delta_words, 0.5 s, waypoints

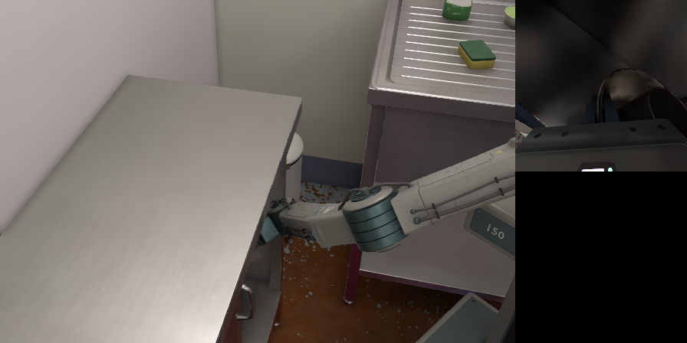R -129 1072 928, -83 55 -3, -33 -44 83, 11. Camera 1679, -1 66 76, 100 1 0

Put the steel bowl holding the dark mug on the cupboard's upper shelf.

R left 12 down 1 away 2 tipaway 0 open 29
